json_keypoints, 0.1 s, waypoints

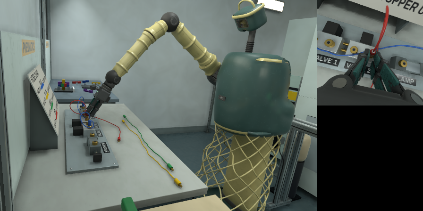R 949 -204 85, 52 0 -85, -2 -100 -2, 14. Camera 1125 1015 448, -43 -87 -24, -90 42 10
{"arm": {"points": [886.4, -204.3, 187.4, 949.3, -187.0, 85.3, 948.5, -220.5, 84.6]}}

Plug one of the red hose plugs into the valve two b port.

{"arm": {"points": [885.7, -203.3, 189.4, 949.0, -193.1, 87.4, 948.5, -213.5, 87.2]}}
